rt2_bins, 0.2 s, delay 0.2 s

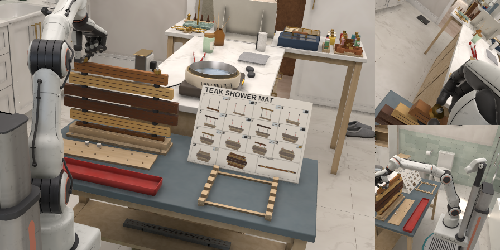R 697 209 312, 0 0 -100, 100 0 0, 16, tips 26 40 155, 25 91 157, 9 63 99, -14 59 88, -30 58 80. Base. Camera -881 -624 856, 88 23 -41, 28 -96 7

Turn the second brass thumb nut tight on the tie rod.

0 128 128 128 128 128 128 244 126 132 127 130 124 127 128 128 128 128 128 128 128 128 128 128 128 128
